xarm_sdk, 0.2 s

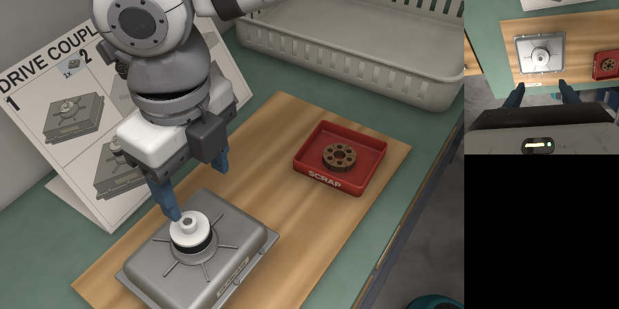R 493 327 1077, 0 0 -100, 1 -100 0, 70. Camera 253 501 1442, 48 -47 -74, -77 -63 -9
arm.set_servo_cartesian([493.4, 326.6, 1077.0, 179.9, 0.0, 0.6])
arm.set_gripper_position(543)

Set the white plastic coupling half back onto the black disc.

finish()
